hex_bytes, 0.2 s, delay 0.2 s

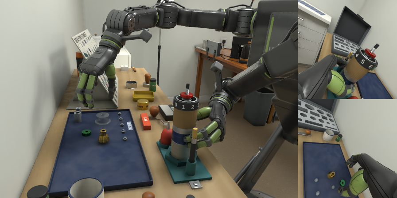R -126 223 589, -1 100 -1, -56 -1 -83, 68, tips 15 5 124, 24 88 125, 6 88 125, -10 39 64, -21 39 58. L 95 276 501, -88 38 -27, -29 0 96, 47, tips 15 -16 124, 23 -77 125, 6 -78 125, -10 -42 56, -22 -42 51. Base. Camera 350, 1 35 94, 100 -3 0

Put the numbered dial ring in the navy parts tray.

9FA7CD6998008156C34BF80080080080080080080080080080080D8008027F8814800800800800800800A9C800800800800800800800800800800800800800800800800800800
